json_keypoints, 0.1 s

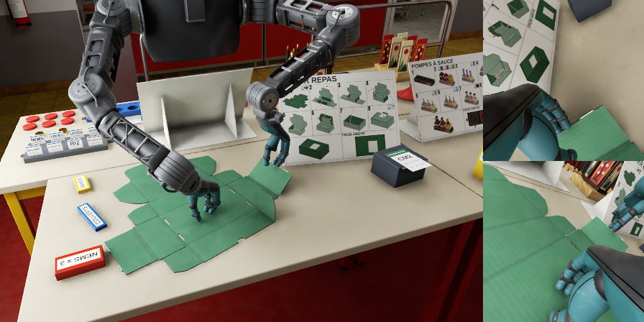R 535 -109 818, 2 -2 -100, -62 79 -3, 29, tips 15 24 124, 24 68 126, 6 69 126, -10 40 66. L 430 141 872, 13 -33 -94, 33 -87 35, 30, tips 15 -24 124, 23 -68 125, 6 -71 125, -10 -40 66. Base. Camera 1353 -246 1474, -82 25 -51, 31 95 -3
{"right": {"points": [532.6, -106.5, 938.4, 550.4, -128.4, 819.1, 520.0, -89.5, 817.7], "thumb": [15.1, 24.1, 124.3], "index": [23.6, 68.0, 125.8], "middle": [6.1, 69.0, 125.8], "ring": [-10.2, 40.2, 66.3]}, "left": {"points": [414.7, 180.8, 984.2, 438.4, 119.2, 880.9, 421.6, 163.1, 863.1], "thumb": [15.1, -24.2, 124.3], "index": [23.4, -68.0, 125.3], "middle": [5.7, -71.0, 125.3], "ring": [-9.7, -40.1, 66.2]}, "base": [0.0, 0.0, 0.000]}

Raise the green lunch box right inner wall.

{"right": {"points": [526.2, -107.8, 920.5, 548.1, -136.5, 802.3, 511.9, -89.6, 799.0], "thumb": [15.2, 24.3, 124.3], "index": [25.5, 87.8, 127.6], "middle": [6.5, 69.2, 126.7], "ring": [-10.2, 40.2, 66.4]}, "left": {"points": [417.1, 167.9, 989.1, 440.4, 105.7, 887.2, 427.6, 138.9, 871.5], "thumb": [15.2, -24.3, 124.3], "index": [23.7, -62.2, 123.9], "middle": [6.0, -54.5, 120.0], "ring": [-9.7, -40.1, 66.3]}, "base": [0.0, -0.1, 0.000]}
